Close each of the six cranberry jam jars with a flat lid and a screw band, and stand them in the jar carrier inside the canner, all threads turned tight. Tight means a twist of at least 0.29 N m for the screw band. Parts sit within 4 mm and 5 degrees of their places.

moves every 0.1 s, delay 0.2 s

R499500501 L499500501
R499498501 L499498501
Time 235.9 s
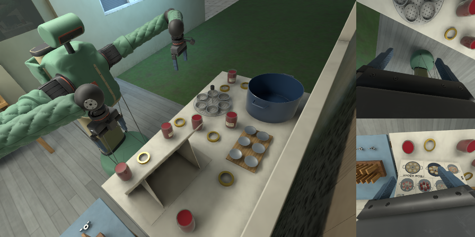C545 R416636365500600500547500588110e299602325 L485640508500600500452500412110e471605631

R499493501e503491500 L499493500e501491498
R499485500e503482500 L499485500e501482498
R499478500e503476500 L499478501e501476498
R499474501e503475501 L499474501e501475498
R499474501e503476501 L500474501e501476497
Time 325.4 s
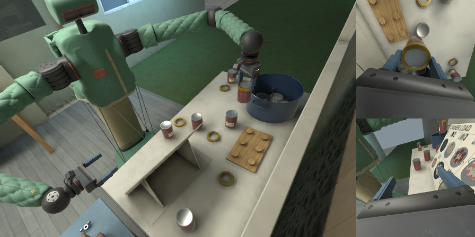C545 R401659356562514577578500437110e252610343 L567642437500600500455500589071e544595561

L556507524500483499500e500501502
L548505521500487499500
L537503517500491500500
L524502511500494500500
L514500505
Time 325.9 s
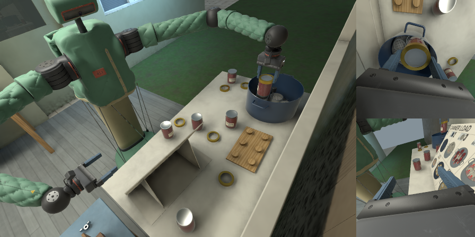C545 R401659356562514577578500437110e252610343 L596645451500600500430500571071e543597565

L505499501
hold
hold
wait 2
R498501500 L498498500
L497498500
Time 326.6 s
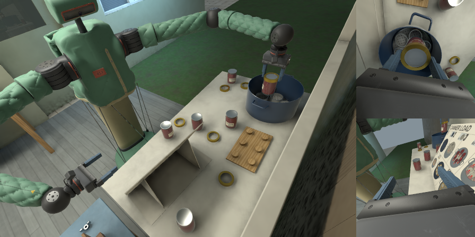C545 R401659356562514577578500438110e252610343 L601646453500600500427500568071e543598565

hold
hold
hold
L499505500
L499514500
L499528501
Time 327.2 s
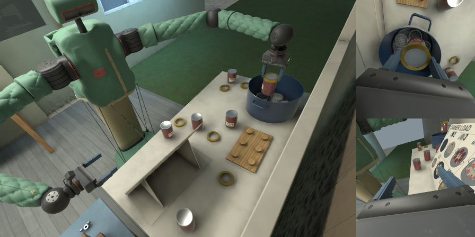C545 R401659356562514577578500437110e252610343 L601646453500600500427500568071e543598565

L500539501e501509496
L500546501e501511496
R499500500 L500547501e501513494
L499544501e501512494
L499536501e501510494
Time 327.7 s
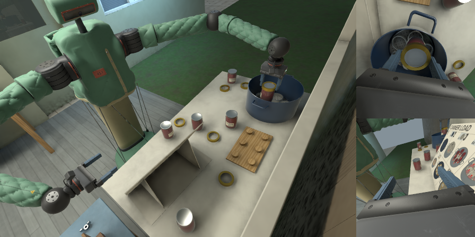C545 R401659356562514577578500437110e252610343 L601662453500600500427500568071e543603565

L499523501
L499514501
L499505501
hold
L500499501
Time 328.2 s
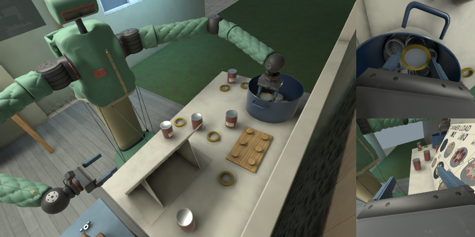C545 R401659356562514577578500437110e252610343 L601679453500600500427500568071e544608564

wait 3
L499500500
L500501500
L500504501501499500500
L499507501
L499511500
